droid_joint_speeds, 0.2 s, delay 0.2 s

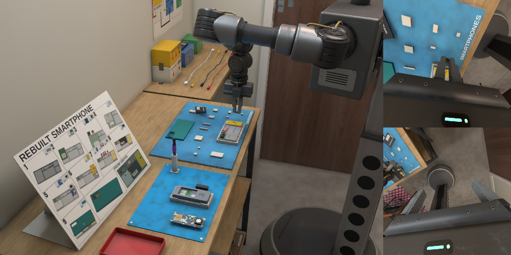R joints 170 17 -146 126 -31 50 -173, 376 -204 1235, 0 0 -100, 0 -100 0, 110. L joints 97 15 -119 118 -63 -6 -66, 419 125 877, 0 0 -100, -97 -25 0, 10. Torso joints 755. Camera -197 1481 1644, 45 -74 -50, -85 -53 0

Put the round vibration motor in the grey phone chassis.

[0.00, 0.00, 0.00, -0.01, 0.00, 0.01, 0.00, 0.00, -0.01, 0.42, -0.11, 0.09, 0.03, -0.10, -0.36, 0.93, -0.003]
